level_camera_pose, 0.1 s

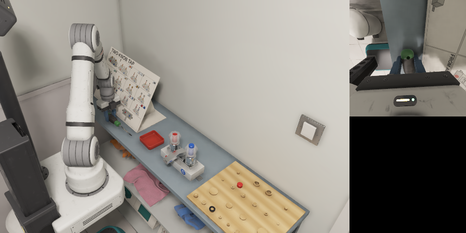R -310 1006 1262, 0 100 -1, 72 1 70, 32. Base. Camera 1873, 1 62 79, 100 -2 0
R423751566500600499572501570032 B500500500

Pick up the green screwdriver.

R424748564500600500575501567000
